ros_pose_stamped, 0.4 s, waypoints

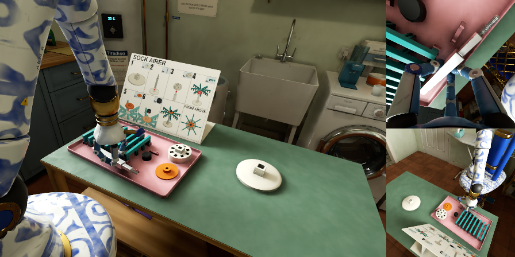R 335 230 34, 0 0 -100, -94 -34 0, 12, tips 0 -23 146, 1 8 144, -10 7 142. Camera 128 -316 514, 61 60 -53, 73 -68 8
pose: {position: {x: 0.3353, y: 0.2298, z: 0.0342}, orientation: {x: 0.820, y: -0.573, z: 0.001, w: 0.002}}
gripper: {position: 0.0124}
thumb: {thumb_x: 0.0000, thumb_y: -0.0228, thumb_z: 0.1462}
index: {index_x: 0.0007, index_y: 0.0077, index_z: 0.1441}
middle: {middle_x: -0.0102, middle_y: 0.0066, middle_z: 0.1419}

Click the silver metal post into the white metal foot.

pose: {position: {x: 0.3664, y: 0.2020, z: 0.0997}, orientation: {x: 0.816, y: -0.573, z: 0.057, w: 0.044}}
gripper: {position: 0.0185}
thumb: {thumb_x: 0.0000, thumb_y: 0.0069, thumb_z: 0.1296}
index: {index_x: -0.0247, index_y: -0.0153, index_z: 0.1174}
middle: {middle_x: 0.0132, middle_y: -0.0074, middle_z: 0.1232}
